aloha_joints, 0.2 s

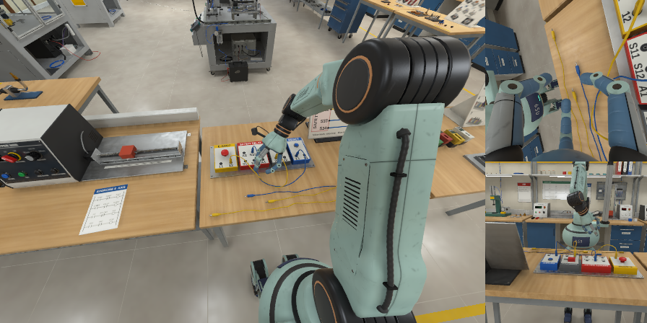R joints 6 28 101 29 73 31, 394 76 175, -37 50 -79, 47 -63 -62, 51, tips 0 -34 147, 29 17 147, -29 17 147. Torso joints 275. Base. Camera 45 200 715, 58 -8 -81, -14 -99 0
[0.097, 0.494, 1.762, 0.513, 1.276, 0.546, 0.36, 0.000, -0.034, 0.147, 0.029, 0.017, 0.147, -0.029, 0.017, 0.147, 0.275, 0.000, 0.000, 0.000]

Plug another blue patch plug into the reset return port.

[0.145, 0.458, 1.903, 0.687, 1.180, 0.571, 0.38, 0.000, -0.035, 0.147, 0.029, 0.017, 0.147, -0.029, 0.017, 0.147, 0.275, 0.000, 0.000, 0.000]
